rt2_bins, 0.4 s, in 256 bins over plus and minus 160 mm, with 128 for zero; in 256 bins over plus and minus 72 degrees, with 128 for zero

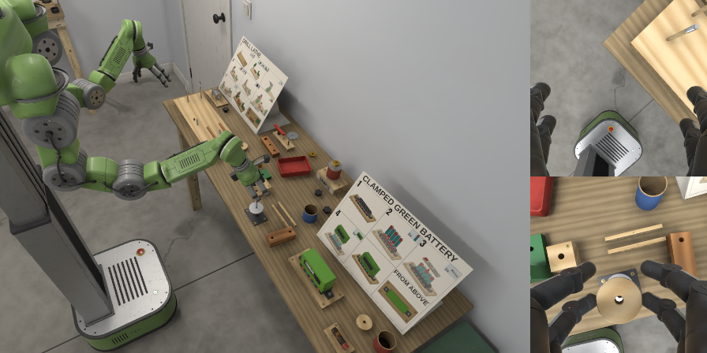R 595 -329 154, 43 -9 -90, -20 -98 0, 42, tips 18 -29 146, 18 29 146, -18 30 147, -18 -30 146. L 450 435 187, 17 11 -98, 72 -70 5, 126, tips 18 74 147, 18 -74 147, -18 -74 147, -18 74 147. Base. Camera 176 -1041 1113, 35 58 -74, 88 -48 4

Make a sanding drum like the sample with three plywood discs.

0 129 127 112 128 128 128 169 128 128 128 128 128 128 128 128 128 128 129 128 128 128 128 128 128 128 0 128 128 128 128 128 128 128 128 128 128 128 128 128 128 128
